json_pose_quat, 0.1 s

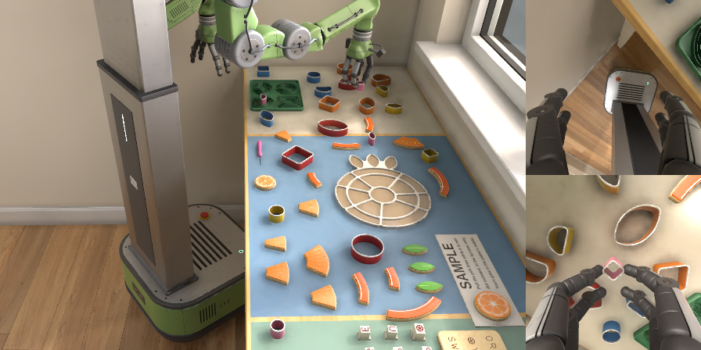R 571 -203 64, 0 0 -100, -98 -18 0, 26, tips 18 -21 146, 18 22 147, -18 18 146, -18 -19 146. L 240 185 67, 0 0 -100, 11 -99 0, 126, tips 18 74 147, 18 -74 147, -18 -74 147, -18 74 147. Base. Camera -647 -1241 825, 50 63 -60, 79 -61 2
{"right": {"position": [0.571, -0.203, 0.064], "rotation": [0.002, -0.768, 0.641, -0.001], "gripper": 0.026, "thumb": [0.018, -0.021, 0.146], "index": [0.018, 0.022, 0.147], "middle": [-0.018, 0.018, 0.146], "ring": [-0.018, -0.019, 0.146]}, "left": {"position": [0.240, 0.185, 0.067], "rotation": [0.002, 0.998, 0.057, -0.001], "gripper": 0.126, "thumb": [0.018, 0.074, 0.147], "index": [0.018, -0.074, 0.147], "middle": [-0.018, -0.074, 0.147], "ring": [-0.018, 0.074, 0.147]}, "base": [0.000, 0.000, 0.000]}

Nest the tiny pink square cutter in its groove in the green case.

{"right": {"position": [0.523, -0.176, 0.066], "rotation": [0.002, -0.765, 0.644, 0.000], "gripper": 0.012, "thumb": [0.018, -0.018, 0.146], "index": [0.018, 0.018, 0.145], "middle": [-0.018, 0.018, 0.145], "ring": [-0.018, -0.018, 0.145]}, "left": {"position": [0.240, 0.186, 0.067]}}
